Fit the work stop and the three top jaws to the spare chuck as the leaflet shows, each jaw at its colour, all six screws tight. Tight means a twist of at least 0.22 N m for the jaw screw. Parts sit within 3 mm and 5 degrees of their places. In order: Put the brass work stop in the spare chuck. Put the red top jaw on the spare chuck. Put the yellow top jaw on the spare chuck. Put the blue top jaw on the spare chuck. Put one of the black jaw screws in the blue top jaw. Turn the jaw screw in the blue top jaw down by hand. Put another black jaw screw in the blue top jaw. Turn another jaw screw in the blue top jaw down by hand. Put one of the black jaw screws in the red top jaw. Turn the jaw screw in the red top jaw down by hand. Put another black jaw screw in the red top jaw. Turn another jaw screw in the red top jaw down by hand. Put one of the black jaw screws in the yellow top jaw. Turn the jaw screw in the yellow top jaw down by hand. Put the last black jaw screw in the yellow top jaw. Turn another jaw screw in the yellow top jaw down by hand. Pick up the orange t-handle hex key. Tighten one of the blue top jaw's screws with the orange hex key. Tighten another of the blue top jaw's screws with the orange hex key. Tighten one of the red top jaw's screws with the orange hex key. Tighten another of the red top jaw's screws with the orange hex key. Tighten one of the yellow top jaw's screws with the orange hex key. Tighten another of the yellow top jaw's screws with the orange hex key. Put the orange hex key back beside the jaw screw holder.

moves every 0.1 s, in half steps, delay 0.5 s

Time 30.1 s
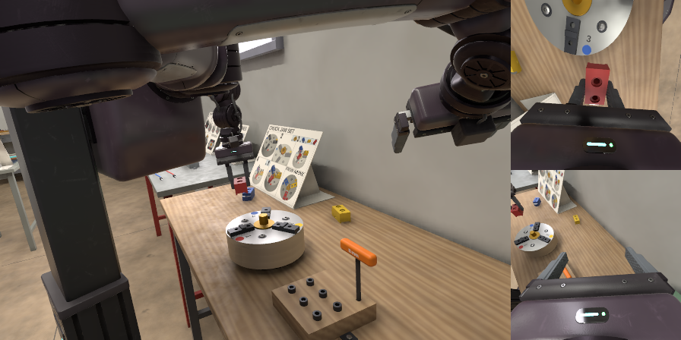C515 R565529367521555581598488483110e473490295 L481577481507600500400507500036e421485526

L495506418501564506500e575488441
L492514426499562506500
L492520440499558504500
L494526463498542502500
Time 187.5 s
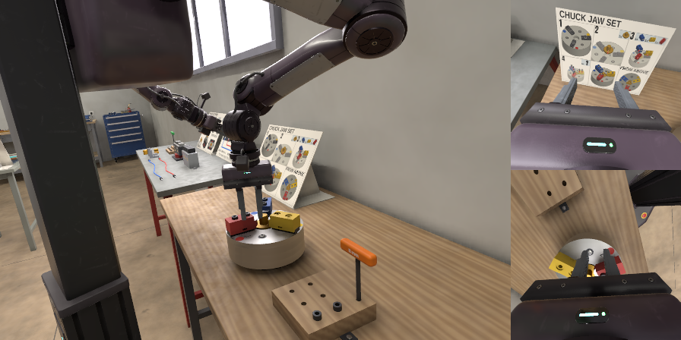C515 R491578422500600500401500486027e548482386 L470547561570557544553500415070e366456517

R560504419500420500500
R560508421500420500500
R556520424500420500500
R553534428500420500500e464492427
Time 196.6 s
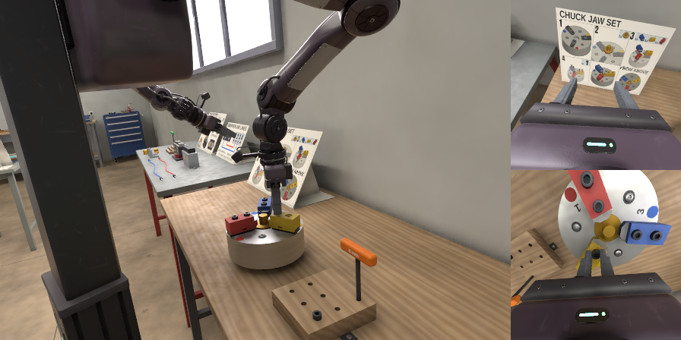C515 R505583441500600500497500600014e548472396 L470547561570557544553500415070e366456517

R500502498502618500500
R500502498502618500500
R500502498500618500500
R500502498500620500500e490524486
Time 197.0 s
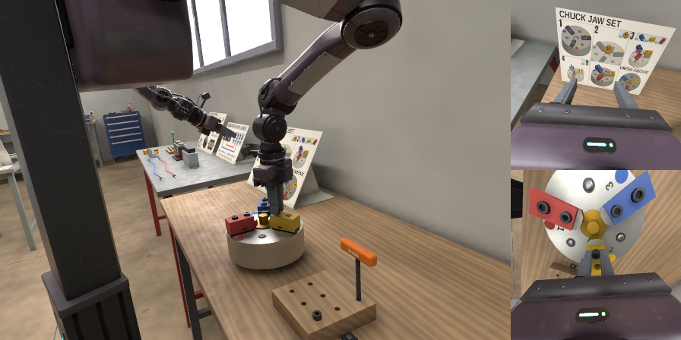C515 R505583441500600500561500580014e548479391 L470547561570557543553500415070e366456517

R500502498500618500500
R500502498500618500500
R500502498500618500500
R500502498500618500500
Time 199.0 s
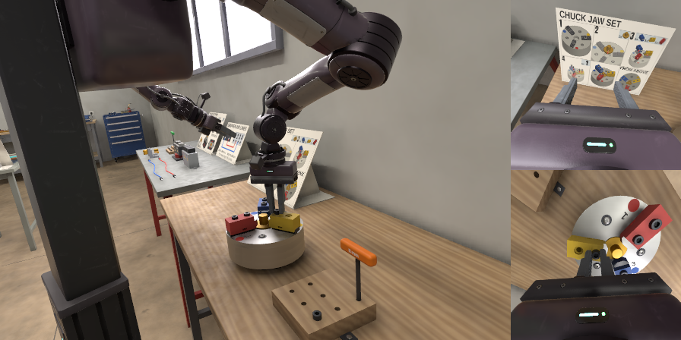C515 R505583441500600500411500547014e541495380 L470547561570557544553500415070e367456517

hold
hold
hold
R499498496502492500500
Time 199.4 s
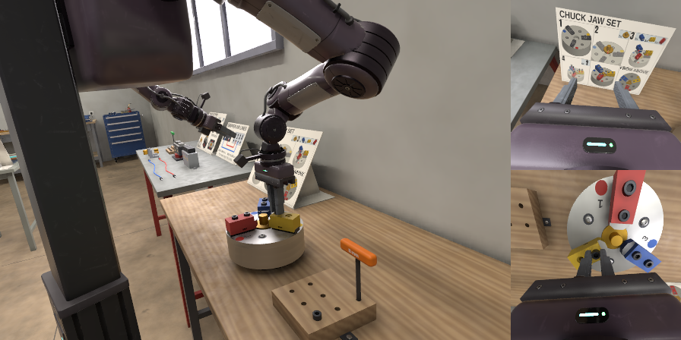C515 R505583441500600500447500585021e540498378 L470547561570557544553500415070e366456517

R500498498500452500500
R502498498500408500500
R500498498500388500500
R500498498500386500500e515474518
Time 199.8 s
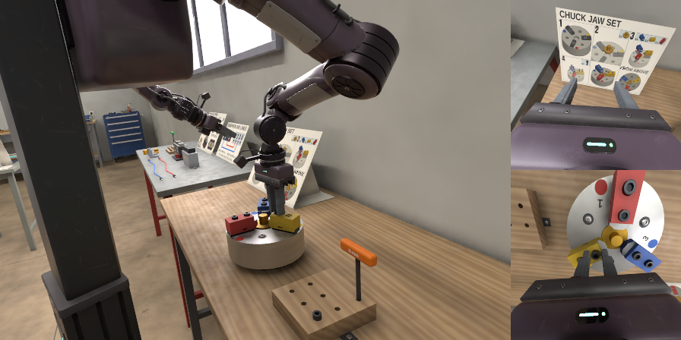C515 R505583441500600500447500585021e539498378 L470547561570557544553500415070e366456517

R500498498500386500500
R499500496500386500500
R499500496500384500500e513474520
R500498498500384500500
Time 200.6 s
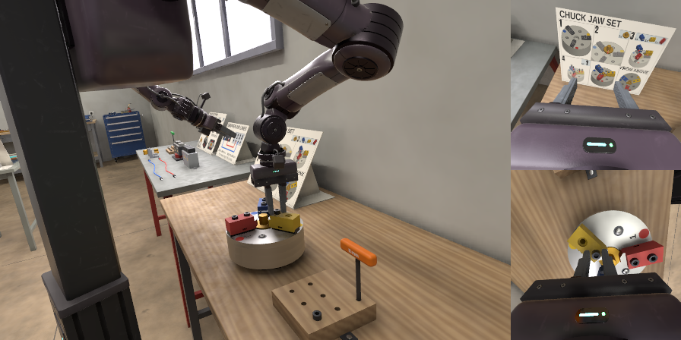C515 R505583441500600500405500468021e544491382 L470547561570557544553500415070e366456517

R500498498502386500500
R497500496502386500500
R499500496500386500500e503468528
R502498498500386500500
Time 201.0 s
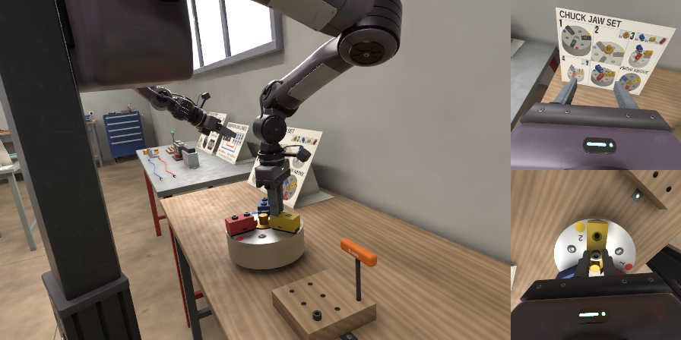C515 R505583441500600500464500407021e546485386 L470547561570557544553500415070e366456517

R502498500500386500500
R500498498500386500500e499464531
R499498496500384500500
R499498496502384500500
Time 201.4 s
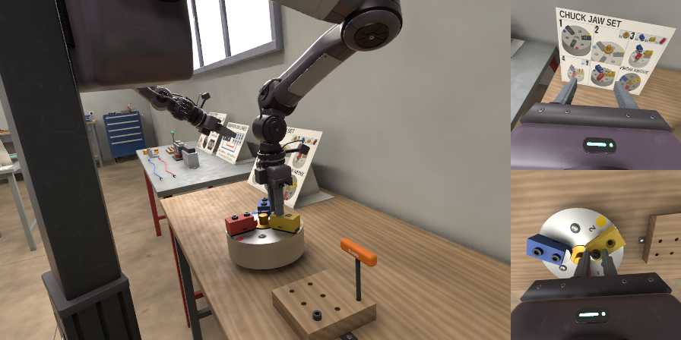C515 R504583441500600500548500412021e548479391 L470547561570557544553500415070e366456517

R499498496500384500500e497482517
R502498498500386500500e499494506
R502500498500386502500e499496504
R500500498500394500486e500502500
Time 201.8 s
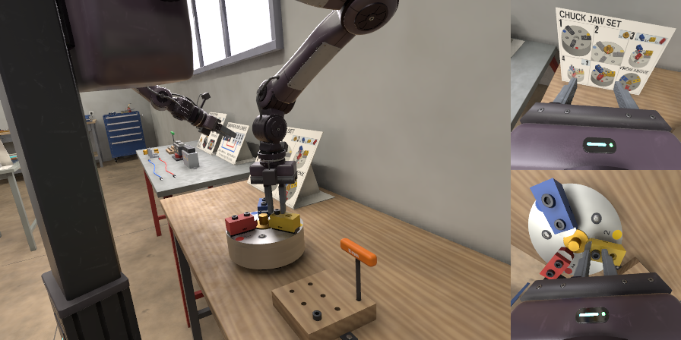C515 R505583441500600500598500480021e548471398 L470547561570557543553500415070e366456517

R500498498500434500500
R499498496500476500500
R500498498
hold
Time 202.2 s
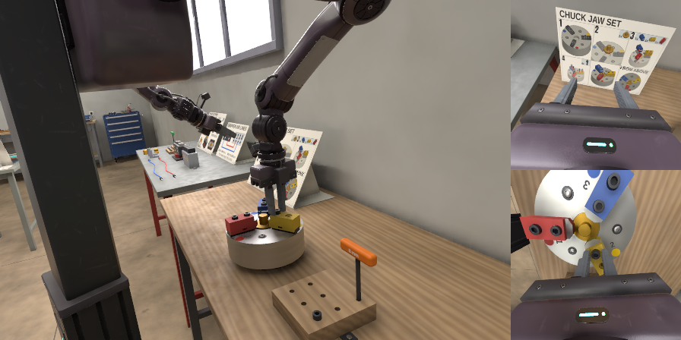C515 R505583441500600500578500563021e547467401 L470547561570557544553500415070e366456517

hold
hold
hold
R500500498502550500500
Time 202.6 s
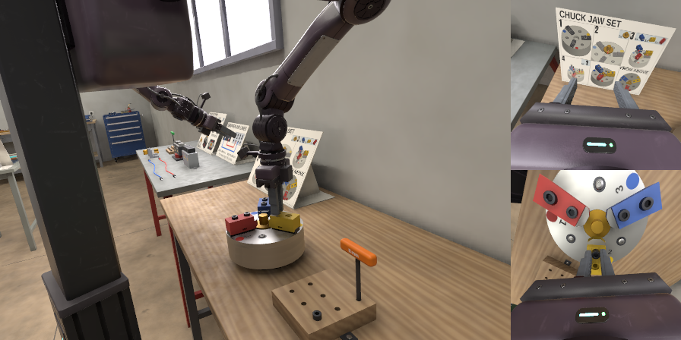C515 R505583441500600500546500589015e547466401 L470547561570557544553500415070e366456517

R500500498502598500500
R500500498500614500500
R500500498500614500500
R500500498502614500500
R500500498502614500500
R500500498500616500500
R500500498500616500500
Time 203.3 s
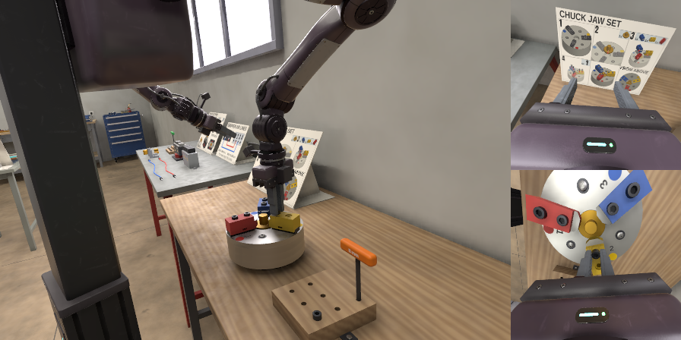C515 R505583441500600500575500566015e548470398 L470547561570557543553500415070e366456517

R502500498500616500500e495526481
R502500498500614500500
R502500498500614500500
R502500498500614500500
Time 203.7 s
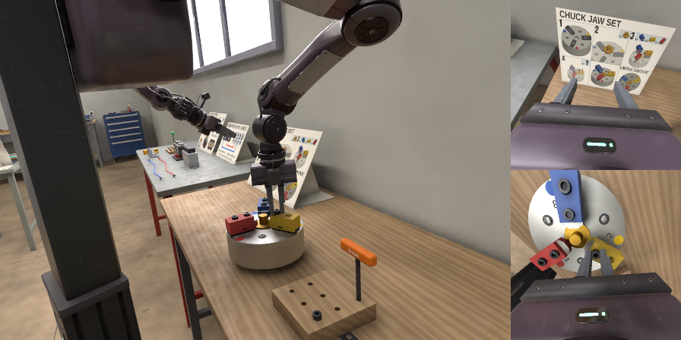C515 R505583441500600500599500486015e548478392 L470547561570557544553500415070e366456517

R502500498500616500500
R502500498500616500500e490522487
R502500498500616500500
R501500496500614500500
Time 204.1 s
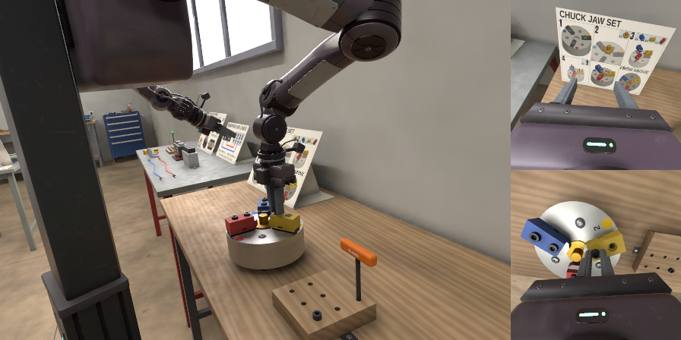C515 R504583441500600500552500415015e546484387 L470547561570557544553500415070e366456517

R501500496500614500500
R501500496498616500500e491512497
R501500496498616500500e497502505
R501500496500614500500e501496508
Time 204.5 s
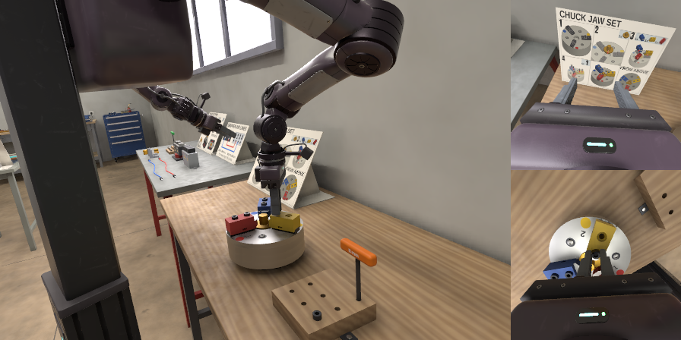C515 R504583441499600500479500402015e544490383 L470547561570557543553500415070e366456517

R499500496500614500500e498502502
R499502496500614500500
R499502496500614500500
R499502496500606500515
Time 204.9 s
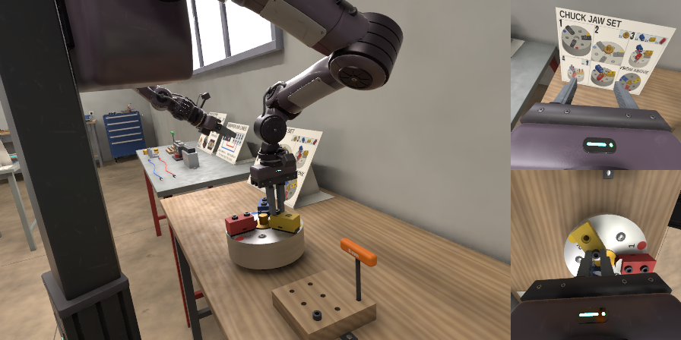C515 R505583441500600501412500453014e542495379 L470547561570557543553500415070e366456517

R499502496500568500508e493510497
hold
hold
hold
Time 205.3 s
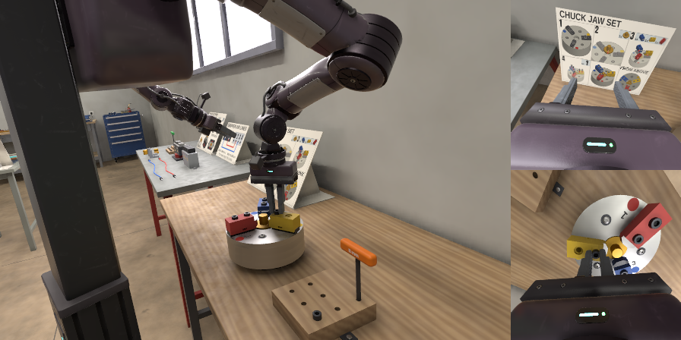C515 R505583441500600500412500547013e541496379 L470547561570557543553500415070e367456517

hold
hold
hold
R498498498500492500500
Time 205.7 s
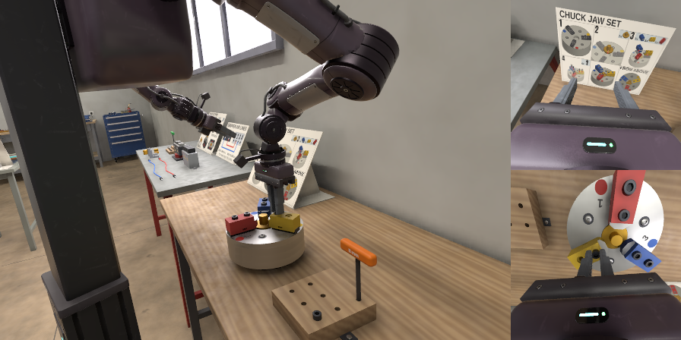C515 R505583441500600500447500585013e539498377 L470547561570557543553500415070e366456517

R500498498500452500500
R500498498500408500500
R502498498500388500500
R500498498500386500500
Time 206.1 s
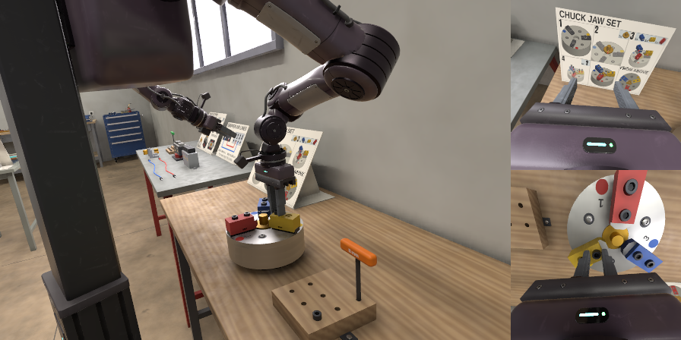C515 R505584441500600500447500585021e539499377 L470547561570557543553500415070e366456517

R499498496500386500500e515474518
R499498496500386500500
R500498498500384500500
R500498498500384502500e513470520
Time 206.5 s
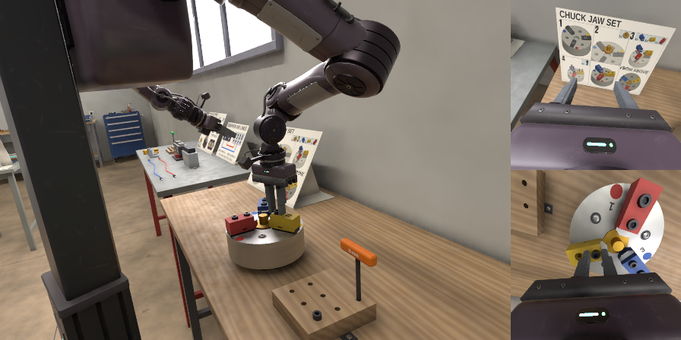C515 R505583441500600500420500560021e540497379 L470547561570557544553500415070e366456517

R502498498500386500500
R500500498502386500500
R498500498502386500500
R500498498500386500500e508470525
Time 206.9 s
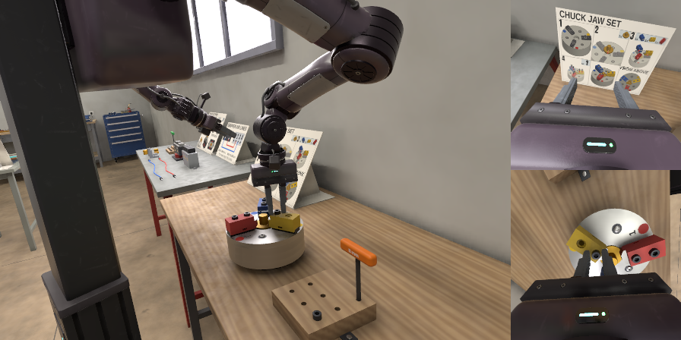C515 R505583441500600500402500479021e543492382 L470547561570557544553500415070e366456517

R499498496500384500500
R501498496500384500500
R500498498500386500500e505466528
R500498498502386500500
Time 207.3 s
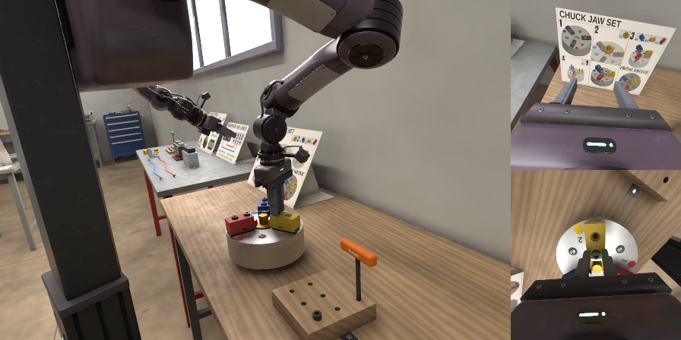C515 R505583441500600500445500417021e546486386 L470547561570557544553500415070e366456517

R500498498502386500500
R499498496500386500500
R499498496500384500500
R500498498500384500500e496462535
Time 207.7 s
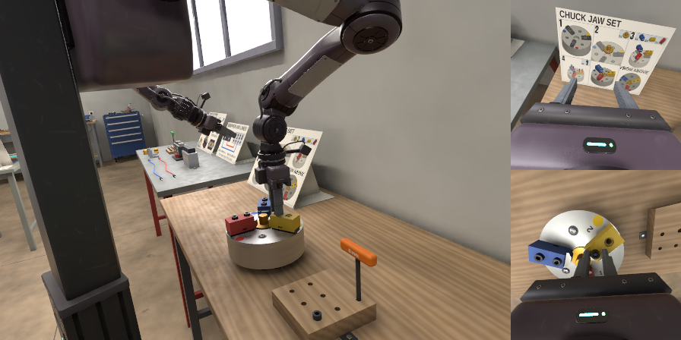C515 R505583441500600500539500408021e547480391 L470547561570557543553500415070e366456517

R500500498500386500500e495470529
R502498498500386500500e496484515
R501498496500386500500e500496502
R501498496500394500486e500500500
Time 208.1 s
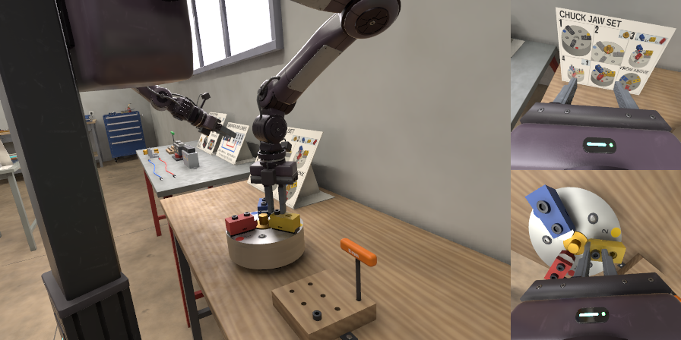C515 R505583441500600500595500470021e548472396 L470547561570557544553500415070e366456517

R499500496500434500500
R500500498502476500500
hold
R500498498500500500500
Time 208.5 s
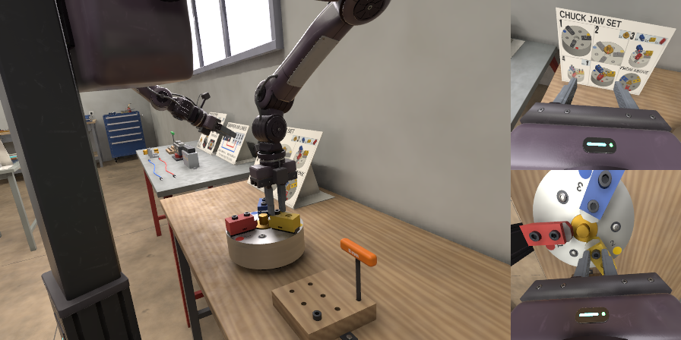C515 R505583441500600500584500554021e547466402 L470547561570557544553500415070e366456517

hold
hold
hold
R500500498500548500500
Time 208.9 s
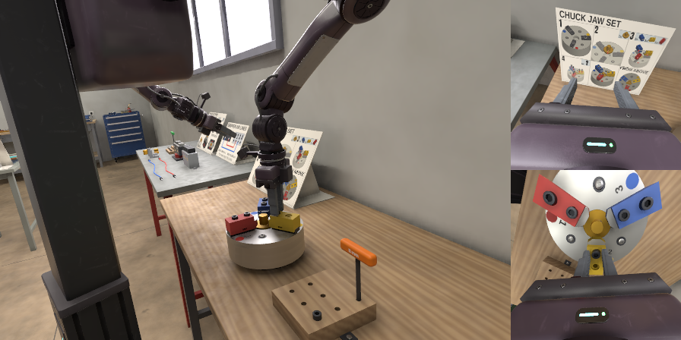C515 R505583441500600500547500588021e547466402 L470547561570557544553500415070e366456517

R500500498500598500500
R500500498500614502500
R500500498500616502500
R500500498500616500500
R500500498500614500500
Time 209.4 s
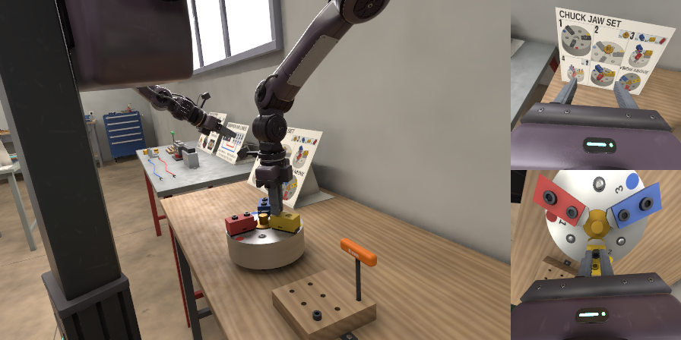C515 R505583441500600500547500588013e547466402 L470547561570557543553500415070e366456517

R500500498500614500500
R500500498500614500500
R500500498500616500500e495526483
R502500498500616500500
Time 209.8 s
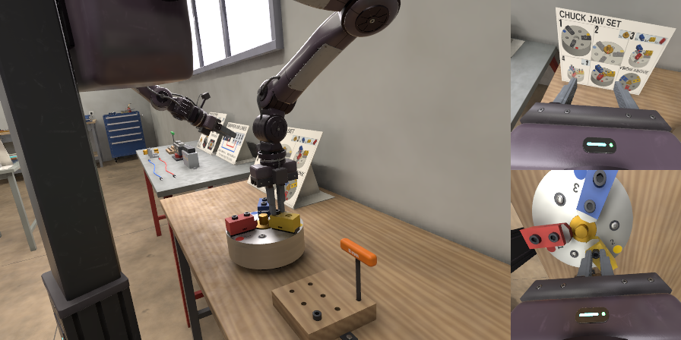C515 R505583441500600500596500528013e548473395 L470547561570557543553500415070e366456517

R502500498500614500500
R502500498500614500500
R502500498500616500500
R502500498500616500500
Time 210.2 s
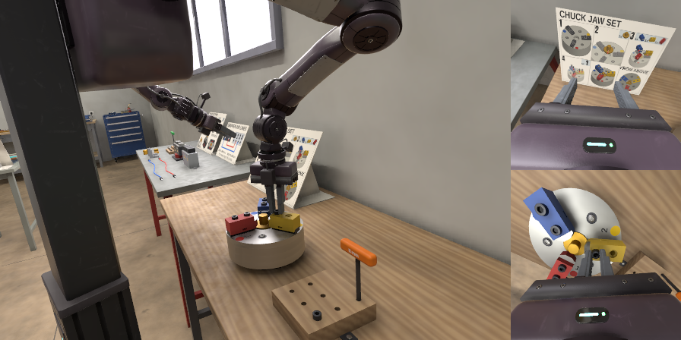C515 R505583441500600500589500455013e547481389 L470547561570557544553500415070e366456517

R502500498500614500500e488522490
R502500498500614500500
R501500496500614500500
R501500496500614500500e493512495
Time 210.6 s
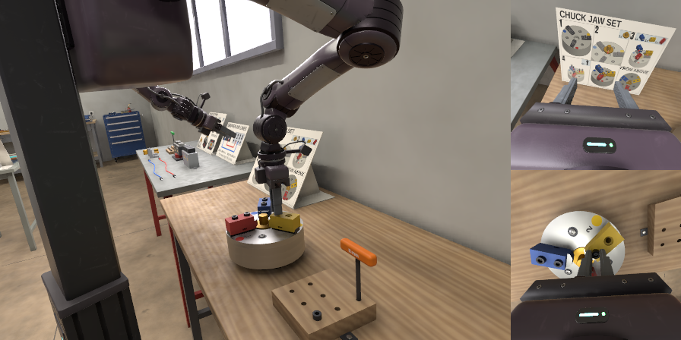C515 R504583441500600500512500401013e546487385 L470547561570557544553500415070e366456517

R501500496500616500500e498502502
R501500496500616500500e499500504
R499500496500614502500e498502502
R499500496500614502500
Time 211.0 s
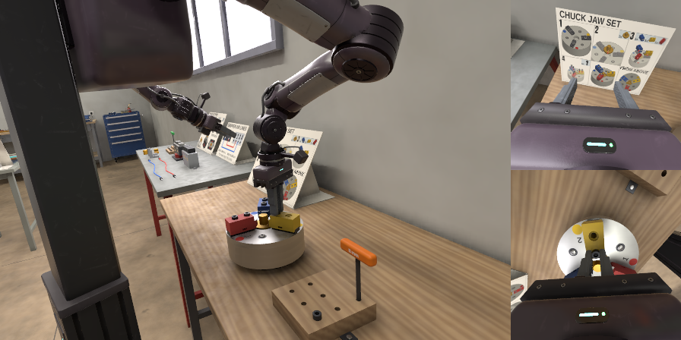C515 R505583441500600500431500427013e543493381 L470547561570557544553500415070e366456517

R499500496500614500500
R499500496500608500514
R499500496500566502509
R499500496500522500500
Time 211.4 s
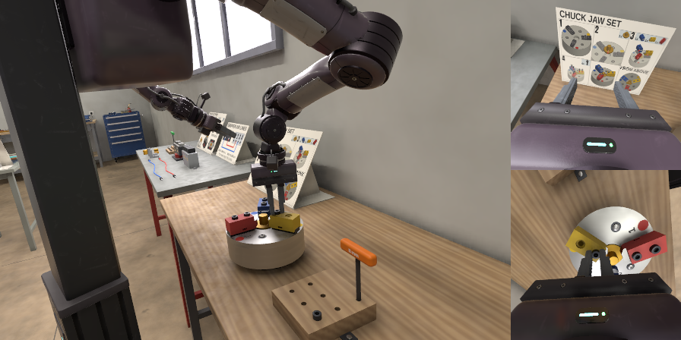C515 R505583441500600500400500506013e542494380 L470547561570557543553500415070e366456517

R499500496500504500500
hold
hold
hold
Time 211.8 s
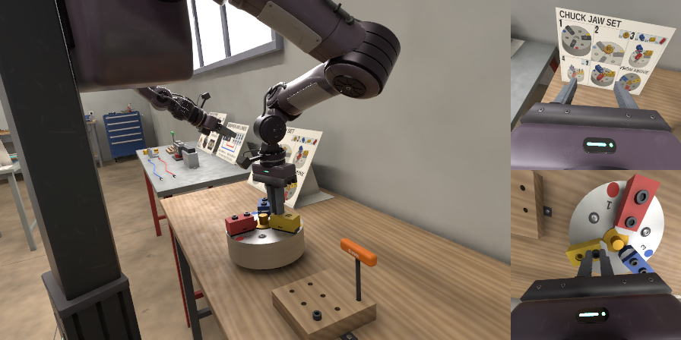C515 R505583441500600500439500579013e539498377 L470547561570557544553500415070e366456517

hold
R500498498500490500500
R500498498500450500500e510484513
R500498498500408500500
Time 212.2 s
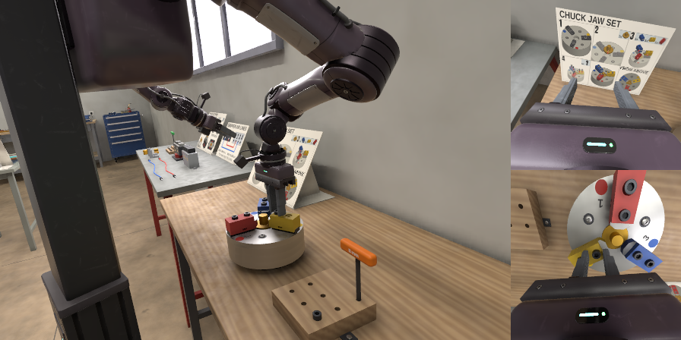C515 R505583441500600500447500585022e539499377 L470547561570557544553500415070e366456517

R500498498500390500500
R500498498500386500500
R500498498502386500500e515472518
R499498496502386500500
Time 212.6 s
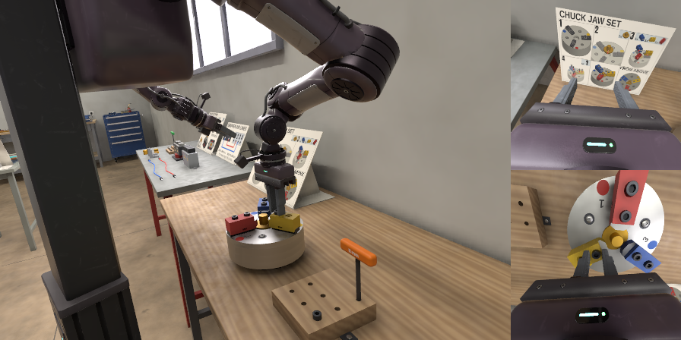C515 R505583441500600500441500580022e539499377 L470547561570557543553500415070e366456517

R501498496500386500500
R501500496500386500500
R500500498500384500500
R500498498500384500500e510470525
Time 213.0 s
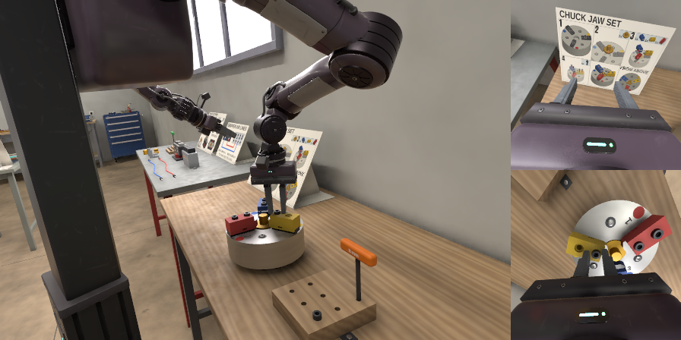C515 R505583441500600500401500511022e542494380 L470547561570557543553500415070e366456517

R500498498500386500500
R500498498502386500500
R499498496502386500500
R499498496500384500500e507466527
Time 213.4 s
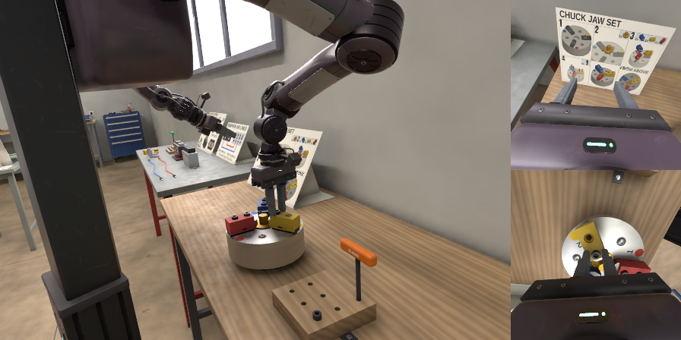C515 R505583441500600500428500431022e545489384 L470547561570557544553500415070e366456517

R500498498500384500500
R500498500500386500500
R500498498500386500500
R501498496502384500500e501460530
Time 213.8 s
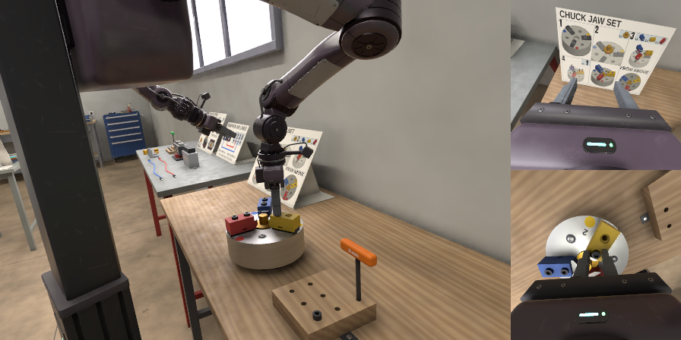C515 R505583441500600500506500400022e547483388 L470547561570557544553500415070e366456517

R499498496502384500500
R499498496500386500500
R500500498500386500500e495482519
R502500498500386500500e497492509
